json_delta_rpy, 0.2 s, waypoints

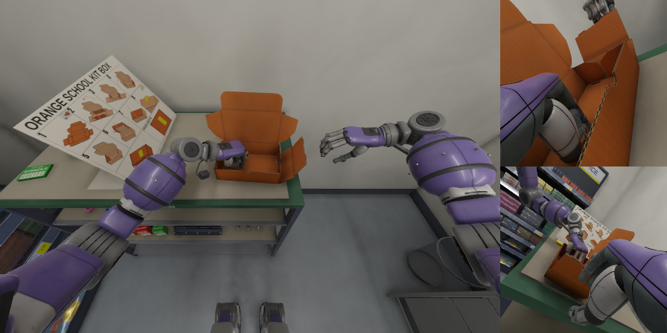R 473 -255 989, 7 50 -86, 11 86 50, 40, tips 15 19 124, 21 74 125, 4 74 125, -12 75 121. L 509 28 903, 16 -28 -95, -47 82 -32, 0, tips 21 -44 80, 19 -40 120, 6 -44 75, -10 -40 66. Base. Head 0 52. Camera 122 0 1384, 62 0 -79, 0 -100 0

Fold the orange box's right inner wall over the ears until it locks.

{"right": {"position": {"x": 4.0, "y": 9.5, "z": -5.7}, "rotation": {"roll": 2.0, "pitch": 0.0, "yaw": 0.0}, "thumb": {"thumb_x": -0.2, "thumb_y": -0.5, "thumb_z": -0.1}, "index": {"index_x": -0.1, "index_y": -0.7, "index_z": 0.1}}, "left": {"position": {"x": -0.1, "y": 2.4, "z": -8.9}, "rotation": {"roll": 0.6, "pitch": 0.3, "yaw": 0.0}, "thumb": {"thumb_x": 0.5, "thumb_y": -0.2, "thumb_z": 0.5}, "index": {"index_x": -1.0, "index_y": 1.0, "index_z": 0.0}, "middle": {"middle_x": 0.0, "middle_y": 0.0, "middle_z": -0.1}, "ring": {"ring_x": 0.0, "ring_y": 0.0, "ring_z": -0.1}}, "base": {"forward": 0.0, "left": -0.1, "turn_left": 0.0}, "head": {"pan": 0.2, "tilt": -0.1}}
